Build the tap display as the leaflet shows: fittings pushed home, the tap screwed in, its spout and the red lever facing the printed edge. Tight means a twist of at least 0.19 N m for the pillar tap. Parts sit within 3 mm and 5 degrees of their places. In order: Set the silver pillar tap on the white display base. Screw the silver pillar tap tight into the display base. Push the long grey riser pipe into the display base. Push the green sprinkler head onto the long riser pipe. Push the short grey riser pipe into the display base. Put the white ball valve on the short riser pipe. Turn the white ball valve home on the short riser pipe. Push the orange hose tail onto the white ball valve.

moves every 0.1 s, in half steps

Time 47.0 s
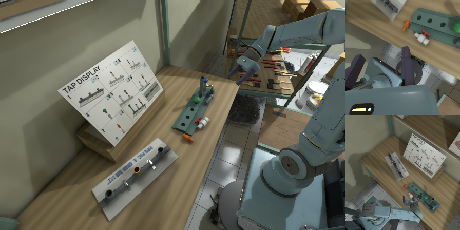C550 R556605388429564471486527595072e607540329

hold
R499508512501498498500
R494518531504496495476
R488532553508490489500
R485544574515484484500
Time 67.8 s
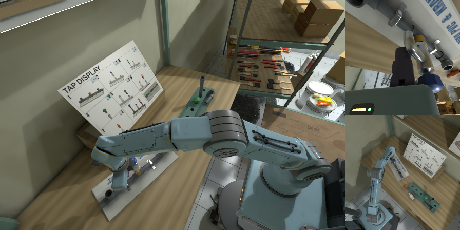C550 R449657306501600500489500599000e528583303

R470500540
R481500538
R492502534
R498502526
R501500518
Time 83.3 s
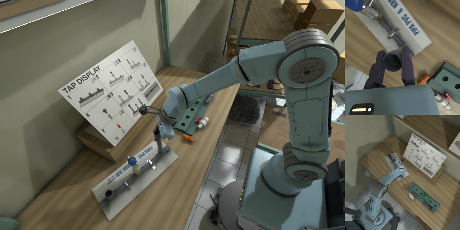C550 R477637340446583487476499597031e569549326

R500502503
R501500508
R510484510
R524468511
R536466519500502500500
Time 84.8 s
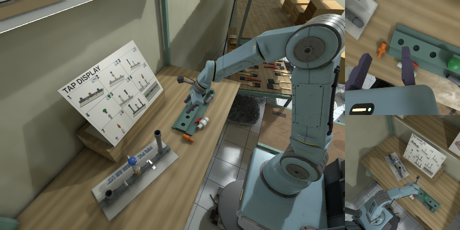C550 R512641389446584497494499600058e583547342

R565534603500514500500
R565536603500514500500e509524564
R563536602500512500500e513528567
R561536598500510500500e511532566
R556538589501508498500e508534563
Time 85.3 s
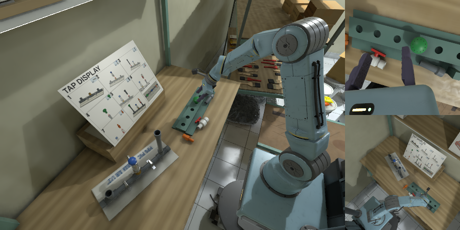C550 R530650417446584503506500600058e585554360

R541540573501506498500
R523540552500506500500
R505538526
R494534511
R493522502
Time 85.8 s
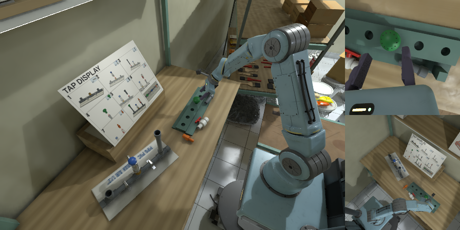C550 R535661429446584505510500600058e585562371

hold
hold
hold
hold
R493510500
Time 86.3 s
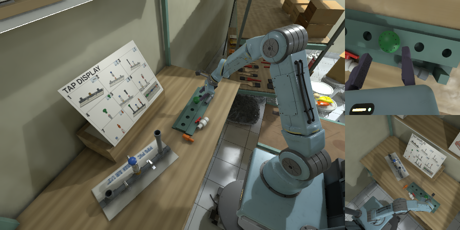C550 R535662429446584506510499600058e585563372

R486524499
R482532501499502502500
R480534500
R482532501
R482530501
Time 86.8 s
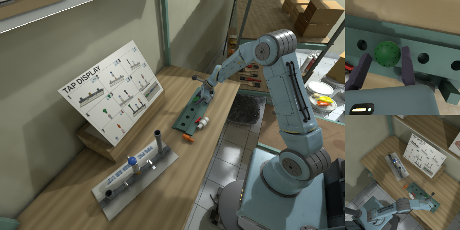C550 R530671429446584506511500599058e582567376

R486522502
R491514498
R494506495
R498502493
hold
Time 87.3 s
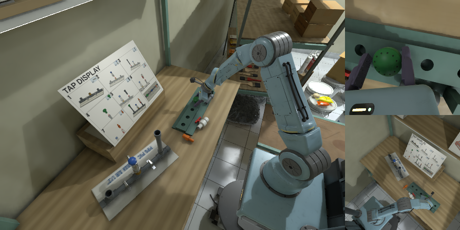C550 R528673428446584506511500599058e580570377

hold
R500500500500500500460
R500500500500500500460
R500500500500500500460
R500500500500500500460
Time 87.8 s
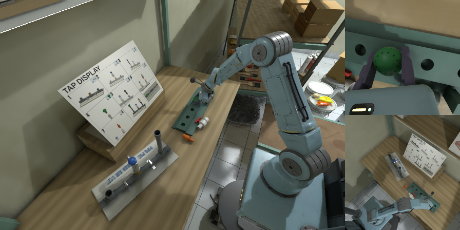C550 R528673428446584506511500599042e580569377

R500500500500500500490
R500500500500500500490
R500498500500500500490
R500494500
R500490500
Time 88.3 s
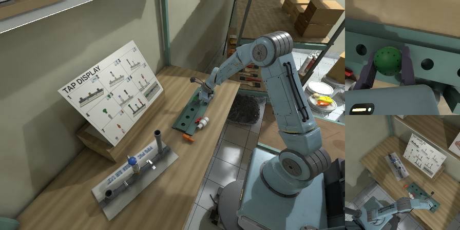C550 R528673428446584506511500599042e580569377

R500480500
R500472500
R500464500
R500460500
R500464500
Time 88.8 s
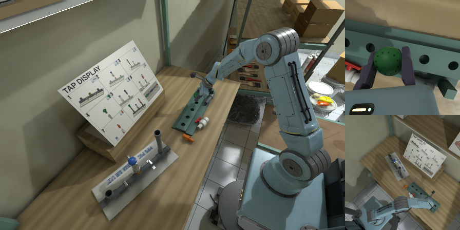C550 R528664428446584506511500599042e581565373

R500472500
R500484500
hold
hold
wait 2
R498484496
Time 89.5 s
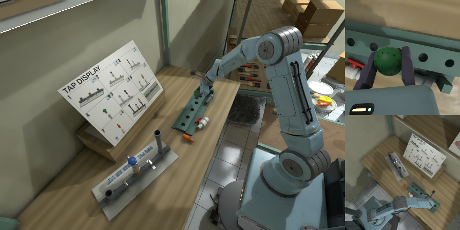C550 R528661428446584506511500599042e581563370

R492466487500498500500
R483454470500496500500
R471452451500494500500
R459446427500490500500
R448442409500486500500
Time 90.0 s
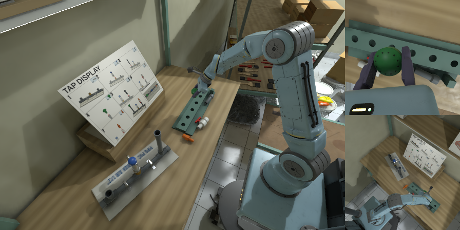C550 R522649417445584503506500600042e580556359

R445446404500482500500
R443450403500480500500
R443452400500480500500
R442454397500480500500
R442454397500480500500
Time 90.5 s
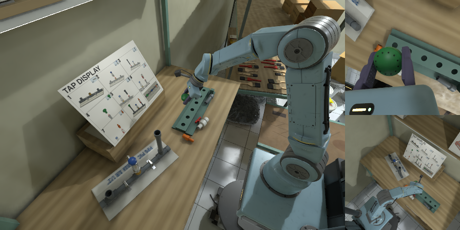C550 R508636393445584495489499599042e580548342

R441456401500480500500
R438456399500478500500
R437458401500480500500
R435458399500480500500
R439462402500482500500
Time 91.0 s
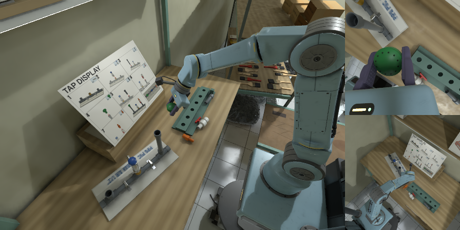C550 R489623362448584484469499595042e578546331

R439468407499486502500e486502479
R445476417499488502500e484504485
R457488438500492500500e482504487
R469502454500496500500
R485520476
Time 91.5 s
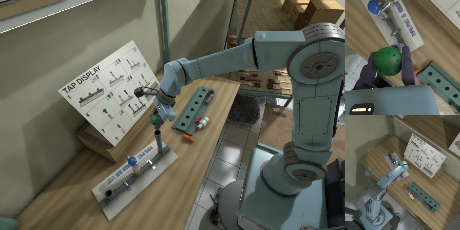C550 R476618342450584479460499592042e573547326

R496528492
R500520500
hold
R500500500
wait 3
R501502498
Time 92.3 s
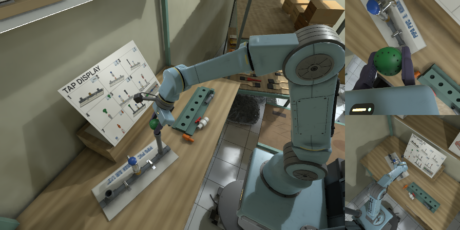C550 R475622341449584479460499592042e572547327

R501506498
R501510498
R501512498497498500500
R500510500
R500510503500500500500
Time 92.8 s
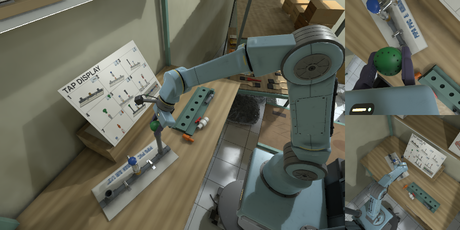C550 R476624340449583477459500591042e571548328

R502512501
R500512500
R500512500
R500510500
R500510500
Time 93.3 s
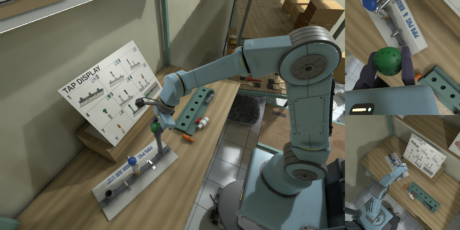C550 R476628341449583478459500591042e570548328

R500510500
R500510500
R500510500
R500512500
R500514500
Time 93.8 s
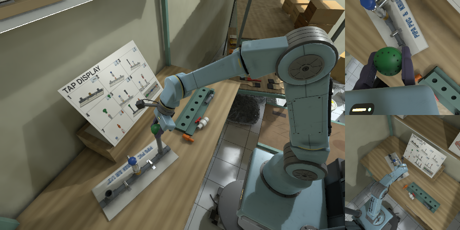C550 R476630341449583477459500591042e570549329

R500518500
R500522500
R499500502500500500500
R500500500
R500500500
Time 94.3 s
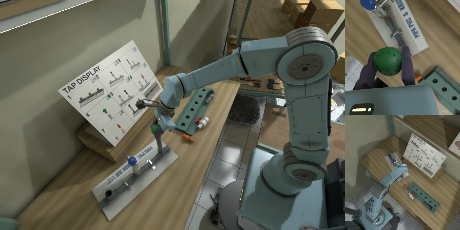C550 R476630341449583477459500591042e570549329

R500500500500500500500
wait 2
R500498500
R500496500501500498500
hold
R502496501500500500500
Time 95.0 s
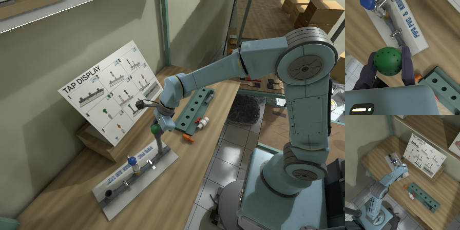C550 R476630341450583478459500591042e569549329

hold
hold
R500498500500500500515
hold
R500500503
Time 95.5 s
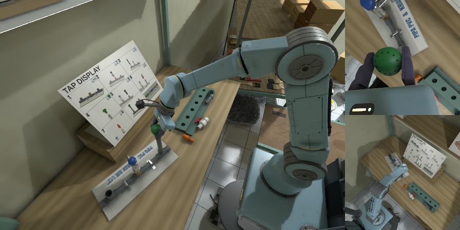C550 R476630341449583478459500591054e570549329

R500500507
R509484512
R522468514
R534468521502498501500
R544482535503496500500
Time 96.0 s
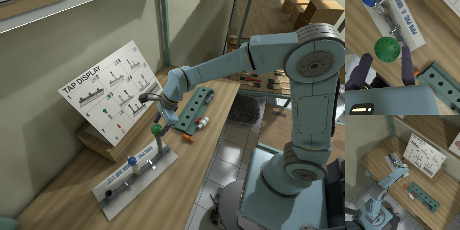C550 R480624344449583478459499591057e574547328

R557498555504494498500
R567512570506492499486
R575524583507490500500
R575530591507490500500
R575532593510488500500
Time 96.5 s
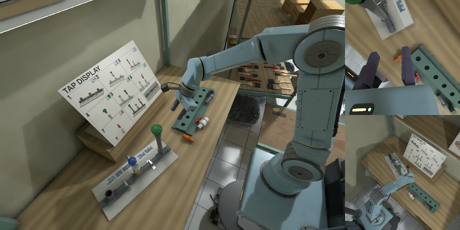C550 R498628364451584479452494587043e582545334

R575532593510486500500
R572532594510484500500
R571532593511484498500
R572532594511484498500
R572532594512484501500
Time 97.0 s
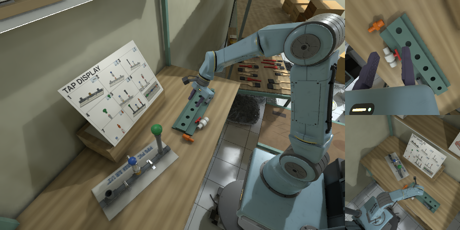C550 R518637390454587480439486578043e585548347

R572534594512484501500
R571534593513486500500
R571534593511486498500e521528563
R571536595510486500500
R572538594510486500500
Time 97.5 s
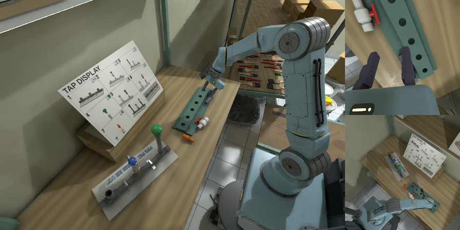C550 R536645413456588483429478568043e590556364

R569538589510488500500
R568540586507490500500
R561542578507492500500
R543542559506494499500
R527540540503496500500
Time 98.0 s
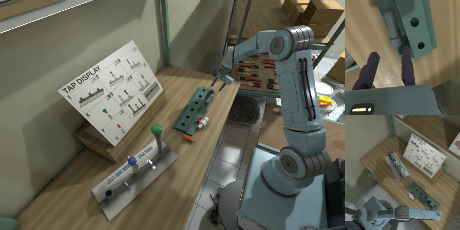C550 R554656436458589485423473558043e595567380

R509538522
R496534505
R494520498
hold
R498500499
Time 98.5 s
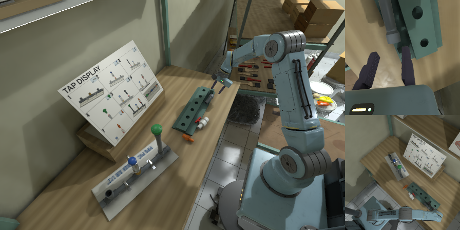C550 R556664440458589485422473557043e595571384

hold
hold
hold
R496512499
R490524497498500499500
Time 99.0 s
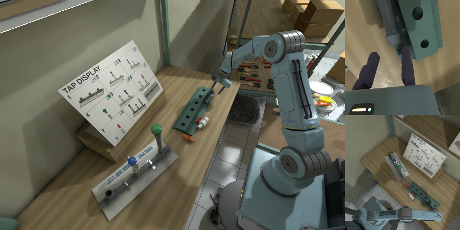C550 R555665440458589485422473557043e595571384

R485532494
R485534494497500498500
R486534495
R488532496
R492522494
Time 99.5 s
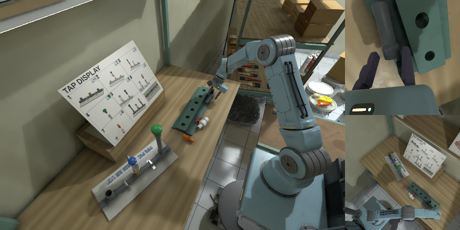C550 R551674439459590483422475557043e591576388

R494516495
R498508496
R504504495
hold
hold
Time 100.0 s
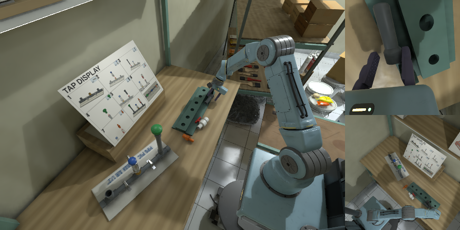C550 R551677437459590483422475557043e591577388

R500500500500500500460
R500500500500500500460
R500500500500500500460
hold
hold
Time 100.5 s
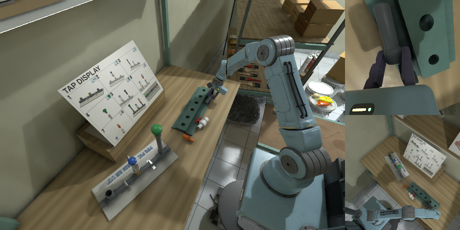C550 R551677437459590483422475557028e591577388

hold
R500498500
R500494500
R500488500
R500480500
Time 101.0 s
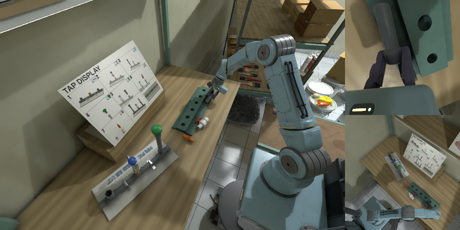C550 R551675437459590483422475557028e591576387

R500472500
R500464500
R500462500
R500464500
R500472500
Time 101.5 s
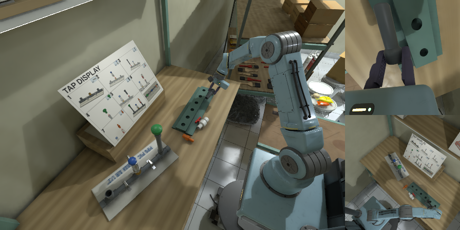C550 R551665437459590483422475557028e592572384

R500484500
hold
hold
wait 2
R496486492
R492472484
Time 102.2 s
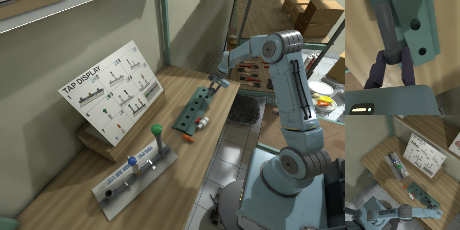C550 R551663437459590483422475557028e592570382

R482466467
R473466450
R459458427
R451452411
R447452403503498500500
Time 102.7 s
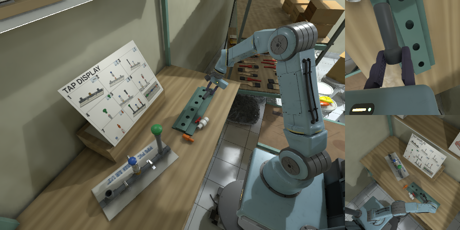C550 R542652421459590483422475557028e589559368

R446452402506496499500
R446454402510492500500
R445456399517488500500
R447458401523484500500
R446458402526482499500
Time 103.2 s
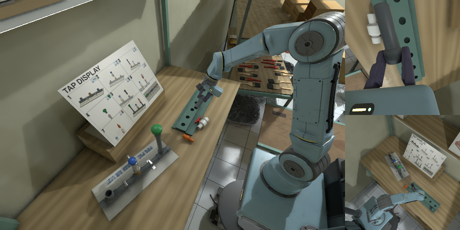C550 R527640393460591492417468546028e588546345

R444462401527482500500
R444464401530480500500
R444464401534478501500
R443466400534478501500
R446468405534478501500
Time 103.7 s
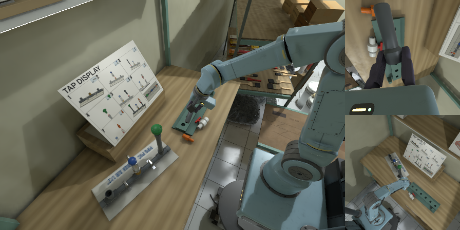C550 R513631369460591510411459521028e592541324

R445470409534478501500
R451474416532480501500
R453476423529480502500
R453476425530480503500
R449478422532480501500
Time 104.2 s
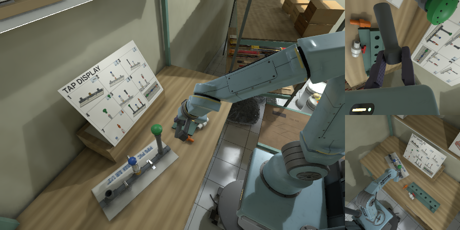C550 R500623345455585528411456490028e591540314

R440482413536478499500
R430486410539476501500
R420494410540474503500e436518469
R415502414539474501500
R409512417539476501500
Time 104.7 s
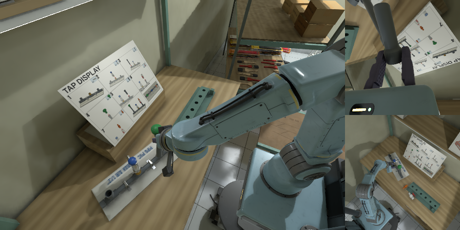C550 R481620321446572544417465456028e576544306

R406522422537476500500
R404532431534476501500
R403540440533478502500
R400546443533478502500
R399550447530480503500
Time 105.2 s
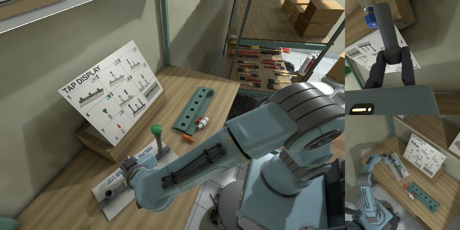C550 R452629300434553553431486429028e552559291

R404552451526482502500
R410552453523484500500
R426550462518488499500
R445548474513492500500
R470544487507496500500
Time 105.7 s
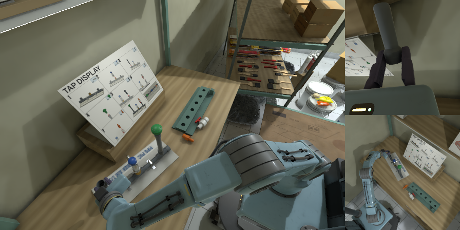C550 R430643288427543554441501419028e535580281

R488538499
R498522503
R500508503500498500500
hold
hold
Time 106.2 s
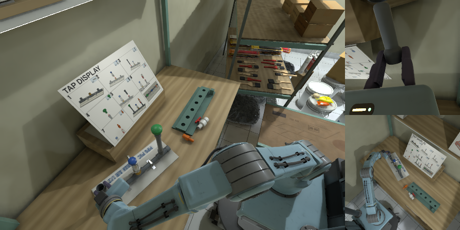C550 R429648287426542553442501418028e533584279

hold
hold
R499502504497502498500
R498506506494500498500
R496510505496500499500
R499510502498500499500
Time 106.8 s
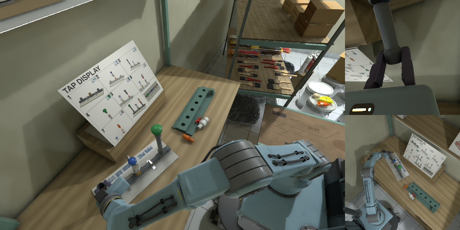C550 R428649289427544552442500419028e532584281

R500512497
R501510498
R500510500
R500510500
R500512500
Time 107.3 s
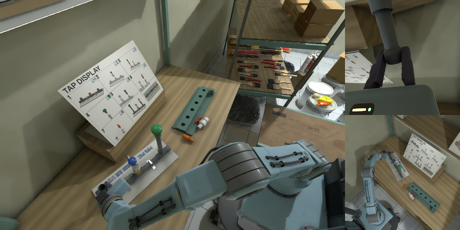C550 R428652288427545552442500419028e531585280

R500512500
R500510500
R500510500
R500512500
R500514500
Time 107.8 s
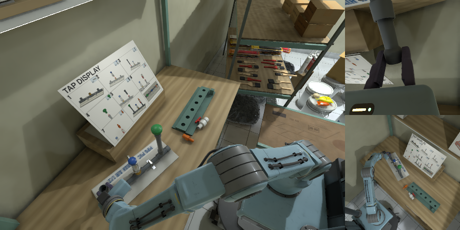C550 R428655288427544552442500419028e531587280

R500518500
R500522500
R499528502
R499500502498500499500
hold
